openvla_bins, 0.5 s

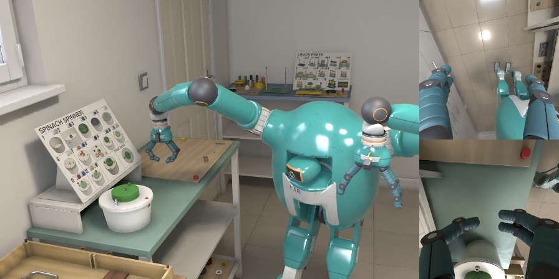R -186 89 1723, 4 94 33, 97 4 -23, 29, tips 0 -24 130, 12 22 131, -12 22 131. L 427 149 1145, 5 94 33, -84 -14 52, 126, tips 0 75 145, 12 -74 147, -12 -74 147. Base. Camera 775, -5 -94 -33

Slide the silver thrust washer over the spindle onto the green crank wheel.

169 122 213 129 128 127 59 128 128 128 128 128 128 128 128 128 128 128 128 128 128 128 255 128 128 128 128 128 128 128 128 128 128 128 128
